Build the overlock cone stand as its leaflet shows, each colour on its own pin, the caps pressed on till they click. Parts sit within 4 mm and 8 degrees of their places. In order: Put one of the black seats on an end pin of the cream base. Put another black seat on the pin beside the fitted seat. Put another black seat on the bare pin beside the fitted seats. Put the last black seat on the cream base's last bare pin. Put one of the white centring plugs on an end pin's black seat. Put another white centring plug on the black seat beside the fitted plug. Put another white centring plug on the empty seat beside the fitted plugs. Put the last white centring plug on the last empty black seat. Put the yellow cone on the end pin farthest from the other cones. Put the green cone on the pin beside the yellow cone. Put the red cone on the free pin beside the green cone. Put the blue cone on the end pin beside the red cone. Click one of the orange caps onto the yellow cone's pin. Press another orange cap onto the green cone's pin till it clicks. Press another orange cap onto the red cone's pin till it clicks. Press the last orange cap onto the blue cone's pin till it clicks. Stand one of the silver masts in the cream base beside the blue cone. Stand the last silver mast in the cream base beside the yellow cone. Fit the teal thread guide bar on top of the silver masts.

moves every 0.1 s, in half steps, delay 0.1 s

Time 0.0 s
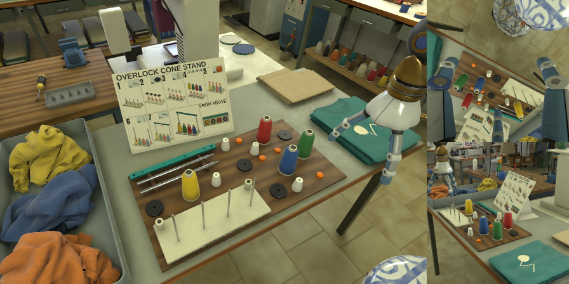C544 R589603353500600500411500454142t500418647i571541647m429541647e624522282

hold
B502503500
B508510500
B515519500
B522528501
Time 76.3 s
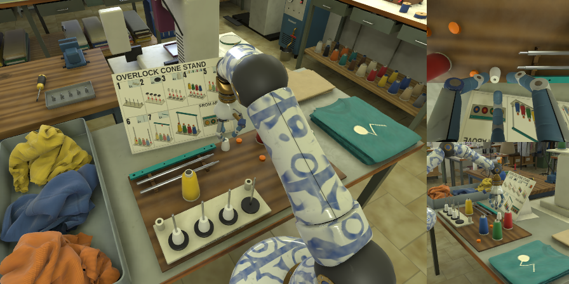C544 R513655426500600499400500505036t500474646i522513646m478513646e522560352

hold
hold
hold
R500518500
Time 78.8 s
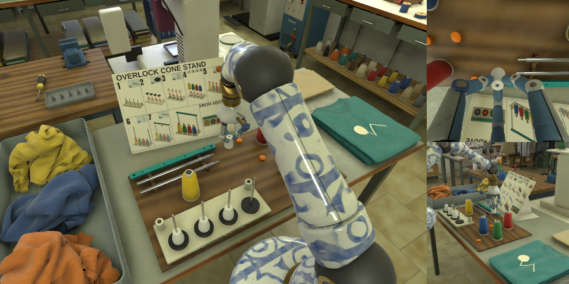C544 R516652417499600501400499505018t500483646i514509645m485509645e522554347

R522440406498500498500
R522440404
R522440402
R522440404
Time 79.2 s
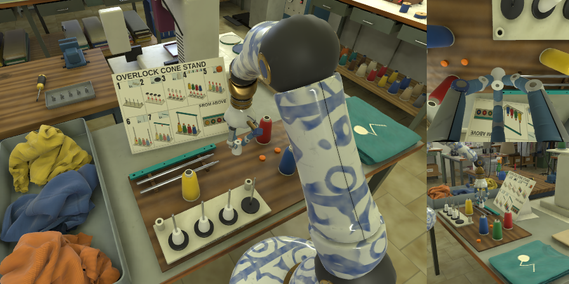C544 R521640397499600501400499506018t500483646i514509645m485509645e528536329

R522440404
R522440404
R522442404
R522448406
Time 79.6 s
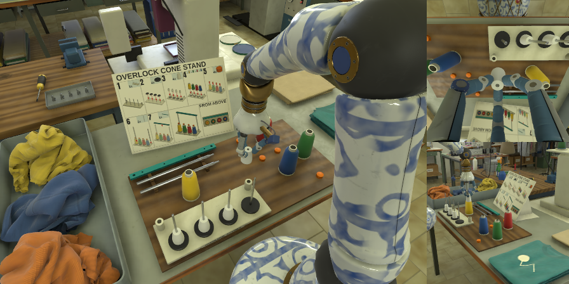C544 R526627376499600501400499506018t500483646i514509645m485509645e541525309

R518478426
R512510451
R504518478
hold
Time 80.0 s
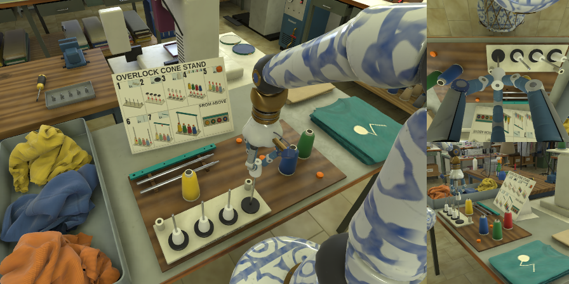C544 R530625362500600501400500506018t500483646i514509645m486509645e555522296

hold
hold
R500504498502500498500
R498512498504500496500
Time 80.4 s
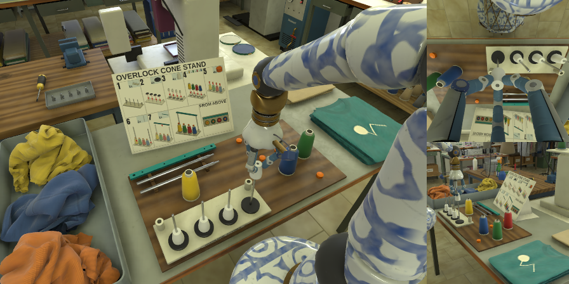C544 R530625362500600500400500506018t500483646i514509645m485509645e555522296

R498516500502500496500
R500520500
R500524500i494495497m507494496
R500532500
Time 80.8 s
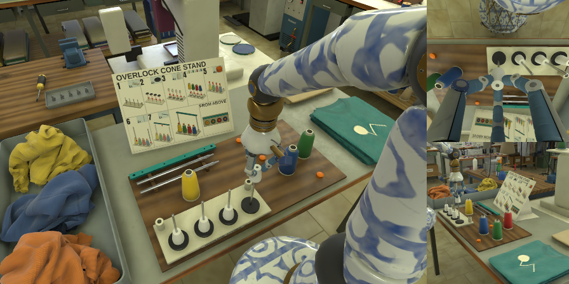C544 R530629362502600501400502506018t500483646i514509645m485509645e553522297

R500554500
R500576500
R500588500
R502590498e438522553
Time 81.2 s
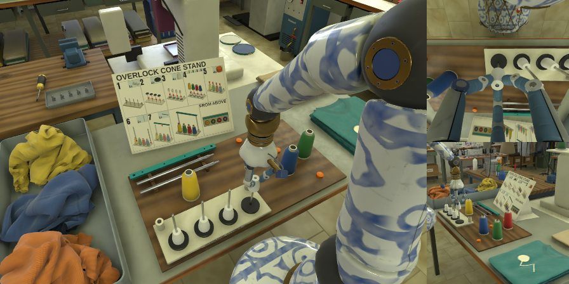C544 R529642362502600501400502506018t500483646i515508645m485508645e546523303

R502582498
R502570498
R502550500
R502530498
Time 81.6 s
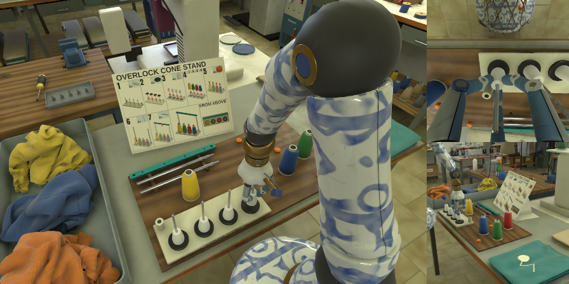C544 R529659362503600501400502506018t500483646i514509645m485509645e534528315

R502514498
hold
hold
hold
Rt500503499i497498499m504497499
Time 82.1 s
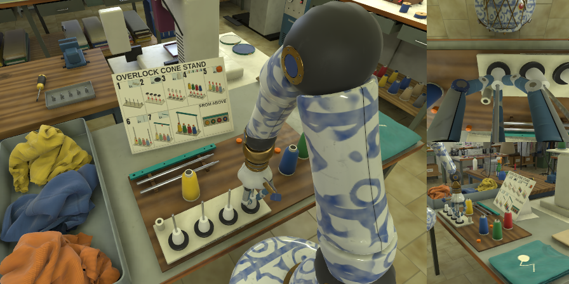C544 R530661362502600501400502506018t500483646i514509645m485509645e532530318

Rt500499500i500499500m501500500
Ri501500500m499500500
Rt500498500i502500500m499500500
Rt500498500i502501500m498500500
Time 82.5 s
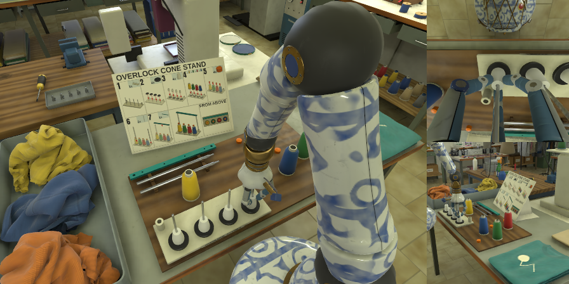C544 R530661362502600501400502506021t500482646i515510646m484510646e532530318

Rt500497500i503501500m498501500
Rt500491500i508504500m491504499
Rt500486501i513507501m486508500
Rt500486501i513507501
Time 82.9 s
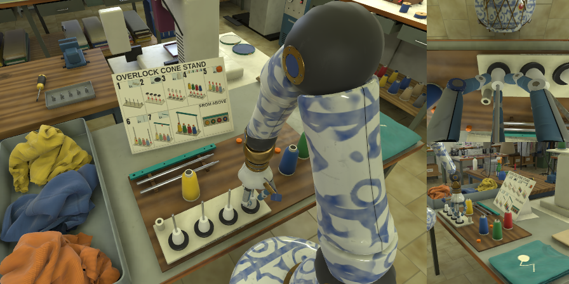C544 R530661362502600501400502506032t500475646i520512646m479512646e533530318

Rm492505501
Rt500495500i505503500
hold
hold
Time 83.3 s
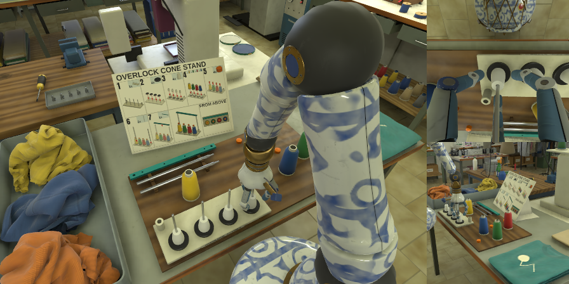C544 R530661362502600501400502506057t500463647i531518647m469518647e533530318

hold
R498486500
R498462500
R498438500
R498418498
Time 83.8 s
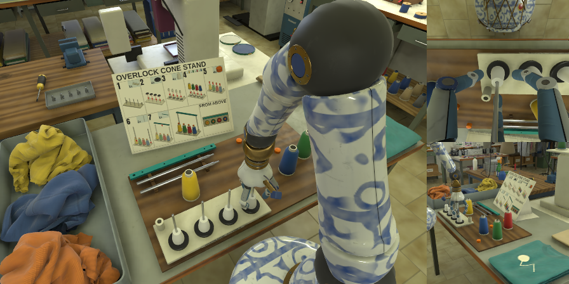C544 R529658362502600501400502505058t500463647i532519647m469518647e534528315

R490406501
R480404506
R463416513
R439434519
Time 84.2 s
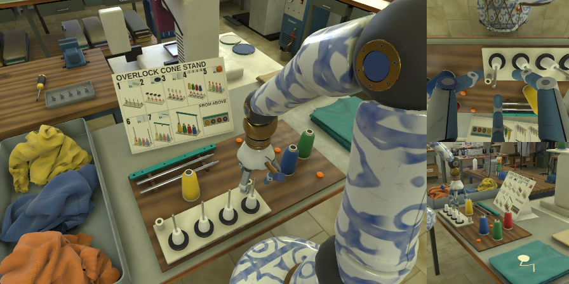C544 R527639362502600502400502506058t500463647i532519647m468518647e546523303

R420462527498500500500
R408490530498500502500
R408512532
R408526530
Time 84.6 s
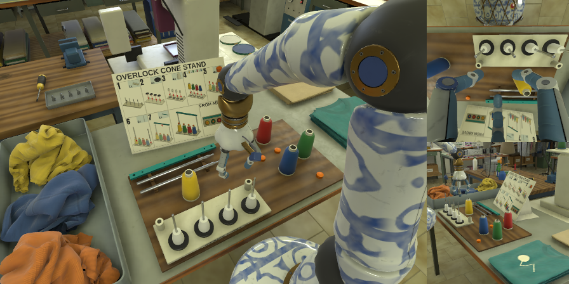C544 R512630367502600501400502506058t500463647i532519647m468518647e541524304

R408534530
R410538530500500504500e425536536
R422536527
R436532521
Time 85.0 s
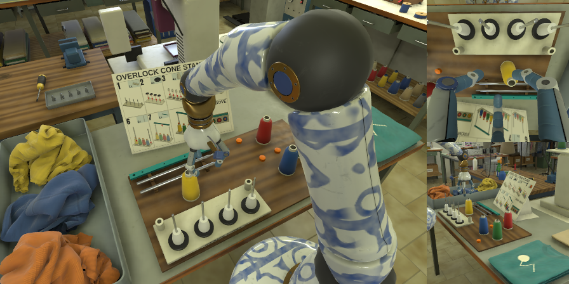C544 R492636373501600500400501506058t500463647i532519647m468518647e525530312

R457524514500500502500
R480512506
hold
R500500500500500502500
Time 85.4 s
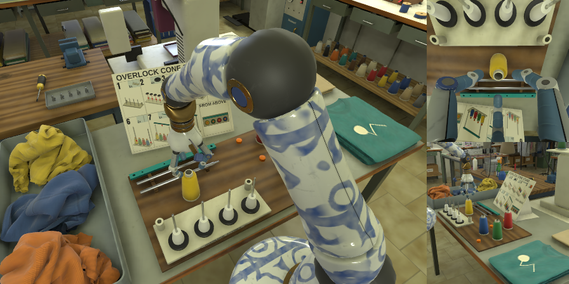C544 R483641376501600500400501506058t500463647i532519647m468518647e517535316

hold
R500510500
R500528500
R500546500
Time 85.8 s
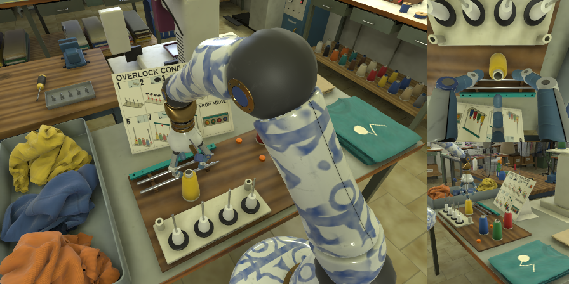C544 R483641376500600500400500506058t500463647i532519647m468518647e517536316

R500554500
R502546500
R502532500
R500520498
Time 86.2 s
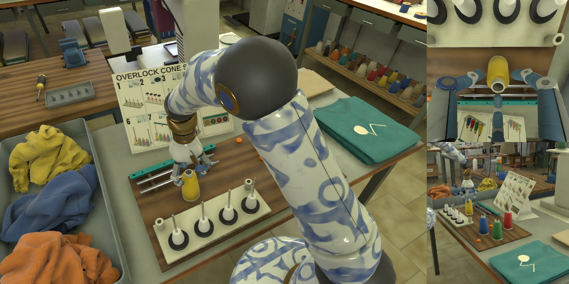C544 R483652376500600500400500506058t500463647i532519647m468518647e514539320

hold
hold
hold
Rt500506500i495497500m505497500
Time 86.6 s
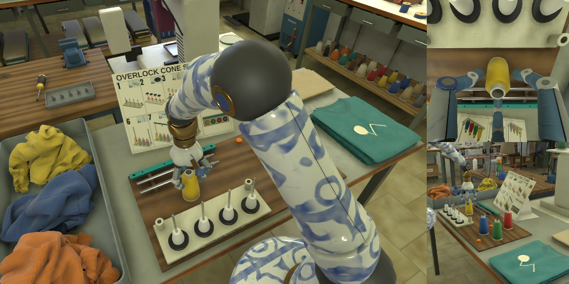C544 R483654376500600500400500506058t500463647i532519647m468518647e513540321

Rt500512500i490494500m510494500
Rt500513500i490494500m510494500
Rt500513500i490494500m511494500
Rt500503499i498499499m503498499
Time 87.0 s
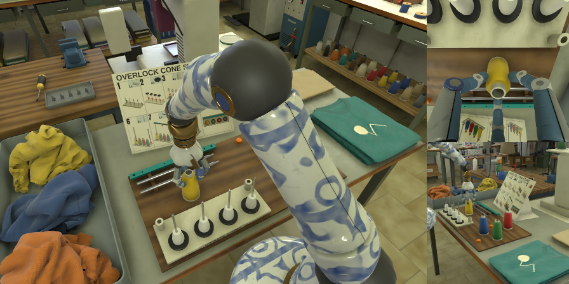C544 R483654376500600500400500506040t500473648i524514647m475515647e513540321

R500500500t500507496i492495496m510494495
Rt500512493i485491492m516490491
Rt500510496i488493495m513492494
R500486498m512492495
